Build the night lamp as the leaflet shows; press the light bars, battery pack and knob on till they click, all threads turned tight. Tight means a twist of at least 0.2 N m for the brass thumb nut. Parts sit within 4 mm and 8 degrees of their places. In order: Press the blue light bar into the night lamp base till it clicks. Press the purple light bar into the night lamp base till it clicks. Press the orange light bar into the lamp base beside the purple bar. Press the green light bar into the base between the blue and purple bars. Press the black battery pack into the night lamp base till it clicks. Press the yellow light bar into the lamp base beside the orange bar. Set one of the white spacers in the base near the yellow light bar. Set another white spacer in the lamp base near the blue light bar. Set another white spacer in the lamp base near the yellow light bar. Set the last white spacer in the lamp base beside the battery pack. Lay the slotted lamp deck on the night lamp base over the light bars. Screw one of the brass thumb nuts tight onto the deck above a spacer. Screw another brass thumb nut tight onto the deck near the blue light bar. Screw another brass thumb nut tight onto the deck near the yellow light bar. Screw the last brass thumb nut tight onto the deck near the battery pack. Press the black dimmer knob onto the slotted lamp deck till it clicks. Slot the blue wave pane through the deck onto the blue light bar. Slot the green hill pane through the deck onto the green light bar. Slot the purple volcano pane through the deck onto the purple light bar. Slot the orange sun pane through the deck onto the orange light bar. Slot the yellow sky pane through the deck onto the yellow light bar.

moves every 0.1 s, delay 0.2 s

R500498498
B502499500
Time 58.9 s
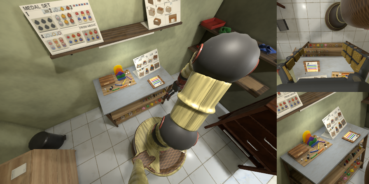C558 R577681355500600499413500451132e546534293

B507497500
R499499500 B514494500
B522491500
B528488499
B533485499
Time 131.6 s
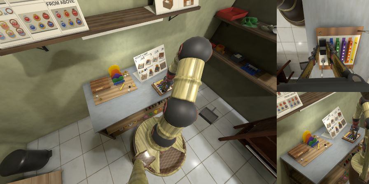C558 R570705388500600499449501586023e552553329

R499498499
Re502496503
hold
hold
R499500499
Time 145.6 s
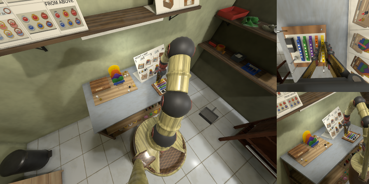C558 R556702416500600500451500587009e545560341

R499501498
R500502499
R500502499
R500503499
R499504499
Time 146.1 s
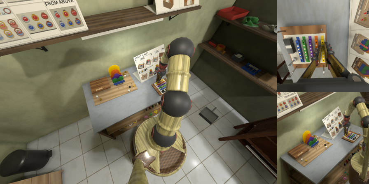C558 R556704416500600500451500587009e545560341

R499504499
hold
hold
R500506499
R499511499
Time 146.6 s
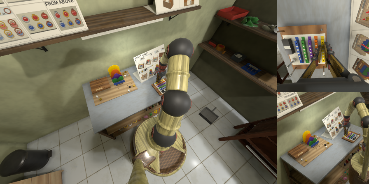C558 R556706416500600500450500587009e545562343

R499515499
R499519499
R500519499
R500517499
R499506499
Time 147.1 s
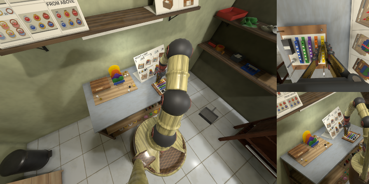C557 R556706418500600501451500587009e545563346

R499496499
R499494499
R499493499
hold
hold
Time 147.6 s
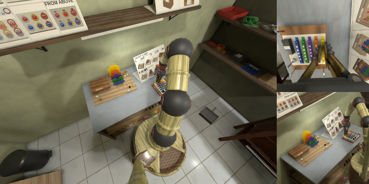C558 R556706416500600500450500587009e545562342

R499493499500500500510
R499493499500500500504
hold
hold
hold
hold
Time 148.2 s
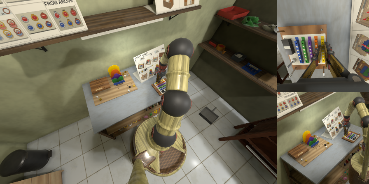C558 R556706415500600500450500587009e545561342

R500496499
R500488500
R496478498501500500517
R489468494501499500500
R475467490500496500500
